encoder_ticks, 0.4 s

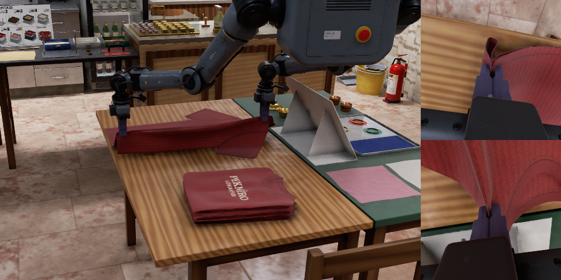R joints 41 -11 -33 39 -53 -73 -15, 527 34 107, 0 0 -100, 99 14 0, 5. L joints 28 19 38 50 31 -83 25, 440 634 107, -1 0 -100, 99 14 -1, 5. Torso joints 588. Base. Camera -1500 666 887, 90 -18 -39, -18 -98 2
2517,1925,1676,2489,1445,1223,1882,5,2368,2270,2480,2619,2405,1101,2330,5,588,0,0,2048

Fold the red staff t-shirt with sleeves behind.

2518,1925,1672,2482,1453,1229,1875,6,2369,2271,2481,2613,2395,1105,2338,0,632,0,0,2048
